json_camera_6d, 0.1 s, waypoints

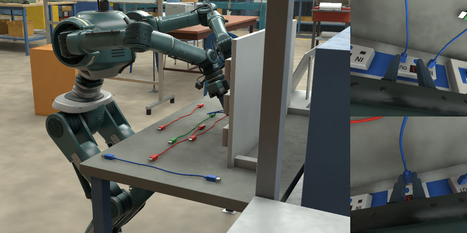R 200 -19 1664, 41 91 5, 47 -26 84, 15. L 283 -82 1763, 41 91 5, 47 -25 85, 34. Base. Camera 555, 0 -96 -29
{"right": {"position": [0.200, -0.019, 1.664], "rotation": [-0.782, 0.322, 0.533, 0.469, -0.260, 0.844], "gripper": 0.015}, "left": {"position": [0.283, -0.082, 1.763], "rotation": [-0.782, 0.329, 0.529, 0.466, -0.254, 0.847], "gripper": 0.034}, "base": [0.000, 0.000, 0.000]}

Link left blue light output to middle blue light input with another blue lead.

{"right": {"position": [0.229, -0.023, 1.676], "rotation": [-0.777, 0.325, 0.540, 0.473, -0.266, 0.840], "gripper": 0.000}, "left": {"position": [0.228, -0.114, 1.806], "rotation": [-0.784, 0.327, 0.527, 0.463, -0.258, 0.848], "gripper": 0.034}, "base": [0.000, 0.000, 0.000]}
